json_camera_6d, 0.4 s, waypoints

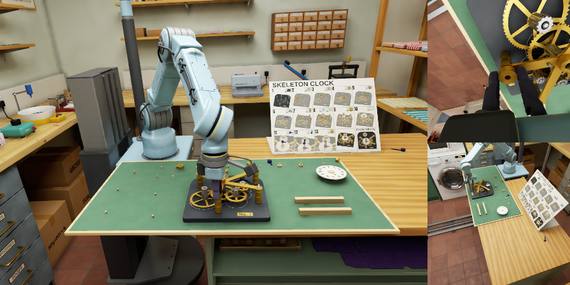R 8 130 714, 5 92 38, 19 -38 90, 24. Base. Camera 482, -5 -92 -38
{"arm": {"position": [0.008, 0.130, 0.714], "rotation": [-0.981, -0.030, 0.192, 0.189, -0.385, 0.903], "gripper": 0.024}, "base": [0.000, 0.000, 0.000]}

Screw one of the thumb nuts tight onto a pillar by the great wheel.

{"arm": {"position": [0.001, 0.132, 0.718], "rotation": [-0.686, -0.253, 0.683, 0.727, -0.294, 0.621], "gripper": 0.016}, "base": [0.000, 0.000, 0.000]}
